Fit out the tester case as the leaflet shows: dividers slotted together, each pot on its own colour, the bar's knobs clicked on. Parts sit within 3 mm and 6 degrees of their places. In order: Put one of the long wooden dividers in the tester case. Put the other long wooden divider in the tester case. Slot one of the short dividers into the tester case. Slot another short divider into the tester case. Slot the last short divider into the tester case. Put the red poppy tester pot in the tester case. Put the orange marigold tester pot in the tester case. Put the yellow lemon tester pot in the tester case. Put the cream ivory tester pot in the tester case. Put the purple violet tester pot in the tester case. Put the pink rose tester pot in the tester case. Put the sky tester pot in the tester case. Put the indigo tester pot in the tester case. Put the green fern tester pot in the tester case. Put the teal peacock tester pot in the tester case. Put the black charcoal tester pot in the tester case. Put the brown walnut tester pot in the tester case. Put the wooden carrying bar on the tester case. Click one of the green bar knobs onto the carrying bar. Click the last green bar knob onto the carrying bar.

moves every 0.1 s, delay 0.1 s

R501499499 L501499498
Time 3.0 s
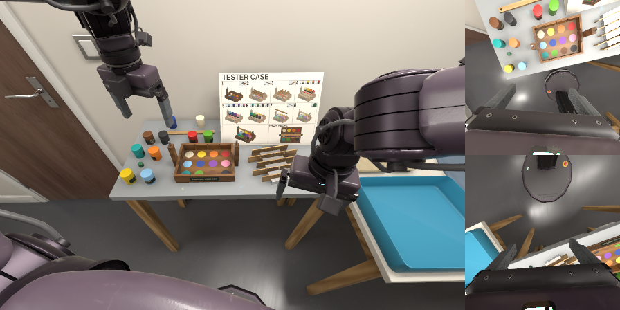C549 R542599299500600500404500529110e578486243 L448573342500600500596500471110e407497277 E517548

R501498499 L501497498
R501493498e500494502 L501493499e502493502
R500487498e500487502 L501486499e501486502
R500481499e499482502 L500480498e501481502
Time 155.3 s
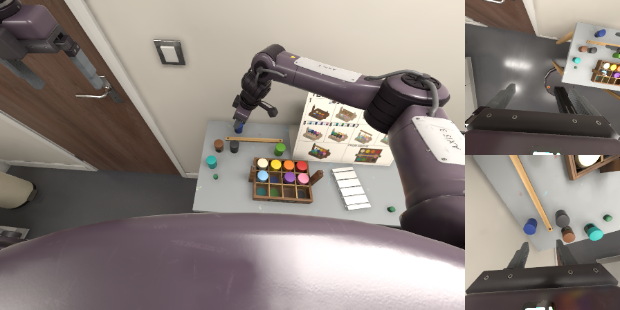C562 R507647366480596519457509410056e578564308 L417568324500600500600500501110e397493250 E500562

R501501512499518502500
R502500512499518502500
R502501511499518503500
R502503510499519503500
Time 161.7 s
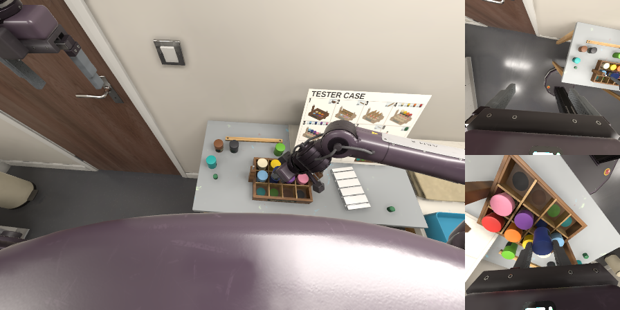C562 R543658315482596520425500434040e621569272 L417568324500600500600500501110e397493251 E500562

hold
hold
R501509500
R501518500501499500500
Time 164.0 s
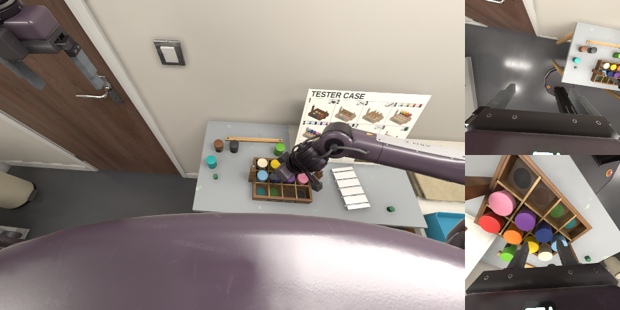C562 R543660318482596520427501432056e620569274 L417568324500600500600500501110e397493251 E500562

R509487533494486493500
R509490537494485492500
R510492537494484492500
R510493536495484492500e472487533
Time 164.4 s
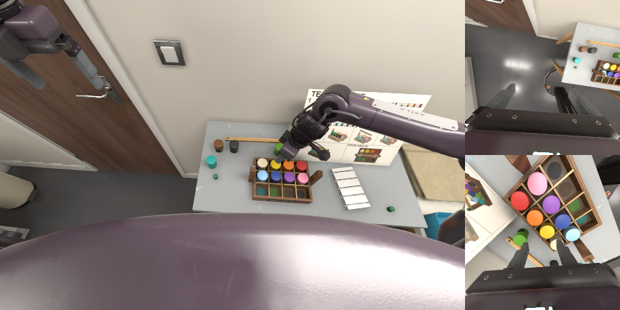C562 R547653332489599509442501418056e613566285 L417568324500600500600500501110e397493251 E500562

R510501531496487493500e471486531
R509513525497490494500e473495524
R506520516498494496500
R503519507
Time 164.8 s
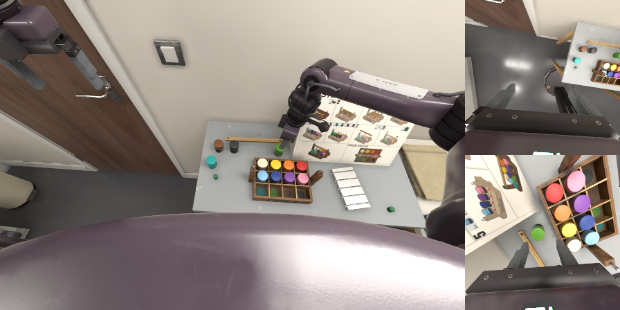C562 R551654346498600500460500408056e602562296 L417568324500600500600500501110e397493250 E500562

R501515500500499500500
R500508498
hold
hold
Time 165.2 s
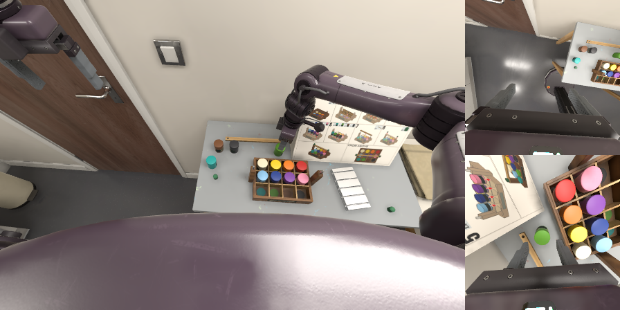C562 R552661348500600499463499407056e599565298 L417568324500600500600500501110e397493250 E500562

hold
R501508500
R501517500501501500500
R500521500
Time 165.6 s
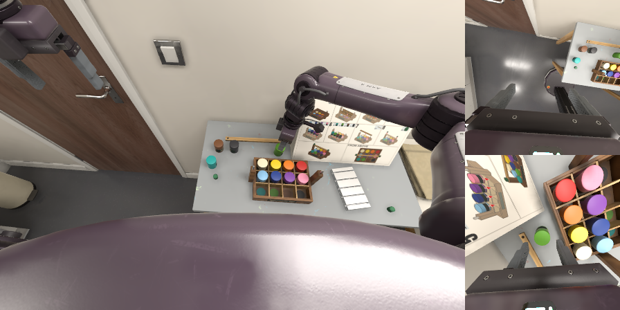C562 R552662348500600499463499407056e598566298 L417568324500600500600500501110e397493250 E500562

R501521500
R500519499
R500514499
R501507499
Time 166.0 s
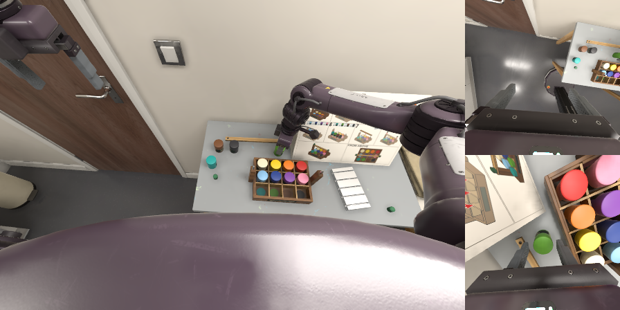C562 R552672349500600500462500408056e596570298 L417568324500600500600500501110e397493250 E500562

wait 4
R500499499500500500460
R500499499500500500460
R500499499500500500460
hold
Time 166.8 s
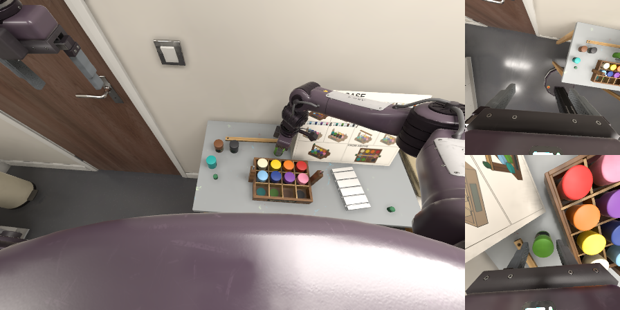C562 R552674349500600500462500408056e595571298 L417568324500600500600500501110e397493250 E500562

hold
R500500498501500500460
R500500499501500500490
R501499499500500500490
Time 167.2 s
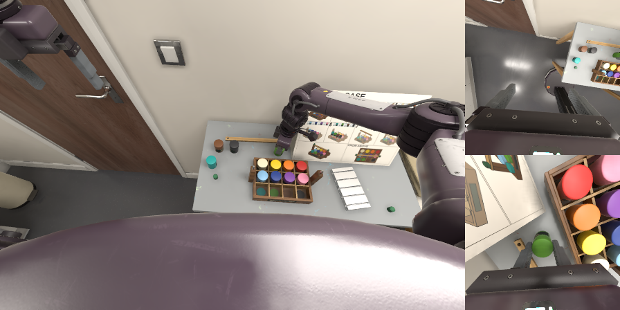C562 R552674349500600501462501408040e596571298 L417568324500600500600500501110e397493250 E500562

R501494498500500500490
R500484498
R499472496
R498462490
